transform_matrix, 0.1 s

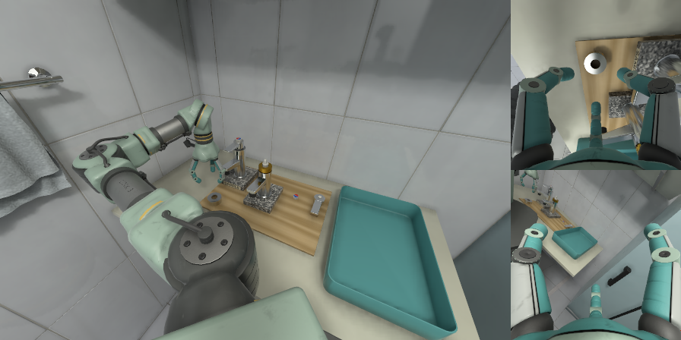R 301 -285 405, 34 94 -7, 94 -33 7, 142, tips 0 -82 147, 71 41 147, -71 41 147. L 56 689 140, 1 0 -100, 32 95 0, 72, tips 0 44 146, 38 -22 146, -38 -22 147. Base. Head 72 35. Camera 41 92 577, 25 77 -58, 95 -31 1
right matrix: -0.039 0.941 0.336 0.301 0.088 -0.331 0.939 -0.285 0.995 0.066 -0.070 0.405; gripper: 0.142; thumb: 0.000 -0.082 0.147; index: 0.071 0.041 0.147; middle: -0.071 0.041 0.147
left matrix: -0.948 0.319 0.005 0.056 0.319 0.948 0.002 0.689 -0.004 0.003 -1.000 0.140; gripper: 0.072; thumb: 0.000 0.044 0.146; index: 0.038 -0.022 0.146; middle: -0.038 -0.022 0.147
base: 0.000 0.000 0.000
head: 1.259 0.615

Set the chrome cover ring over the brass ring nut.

right matrix: -0.040 0.941 0.336 0.301 0.090 -0.332 0.939 -0.285 0.995 0.068 -0.071 0.405
left matrix: -0.946 0.323 0.006 0.057 0.323 0.946 0.004 0.689 -0.004 0.006 -1.000 0.089; thumb: 0.000 0.043 0.146
